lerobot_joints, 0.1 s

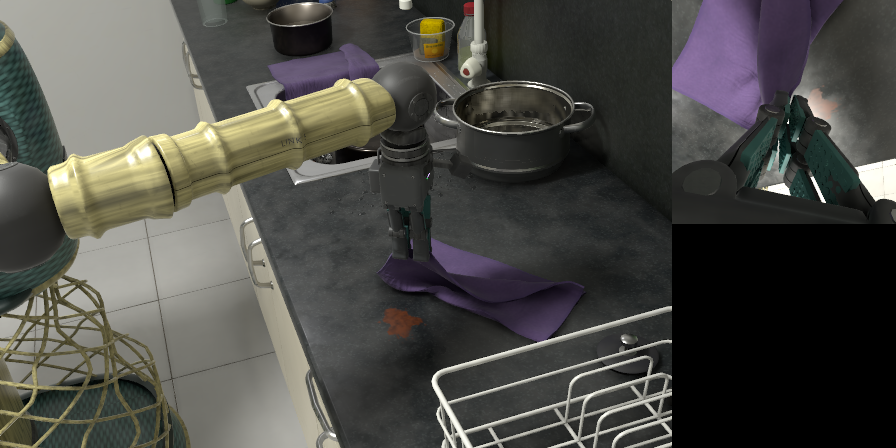R joints 147 68 34 94 -72 -88 -130, 687 -604 999, 1 1 -100, -56 -83 -1, 3. Torso joints 527. Camera 383 -1527 1677, 18 82 -54, 96 -27 -10
{"j1.pos": 146.8, "j2.pos": 67.8, "j3.pos": 34.3, "j4.pos": 93.6, "j5.pos": -71.6, "j6.pos": -87.6, "j7.pos": -130.2, "grip.pos": 3, "t1.pos": 526.7}

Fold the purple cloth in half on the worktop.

{"j1.pos": 144.7, "j2.pos": 64.5, "j3.pos": 36.5, "j4.pos": 93.5, "j5.pos": -69.4, "j6.pos": -86.9, "j7.pos": -135.4, "grip.pos": 0, "t1.pos": 526.0}
